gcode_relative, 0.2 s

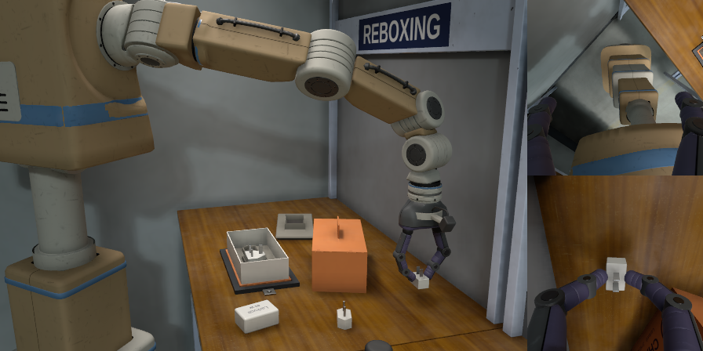R 247 -699 51, 0 0 -100, -64 77 0, 17, tips 0 -16 146, 0 17 146. L 266 100 424, 0 0 -100, 0 -100 0, 126, tips 0 75 146, 0 -74 147. Base. Camera -648 -860 459, 85 47 -24, 48 -88 -2

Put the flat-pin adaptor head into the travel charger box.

T1 G91 G1 X-4.2 Y18.5 Z43.1 A-0.1 B0.0 C0.2 S2.2
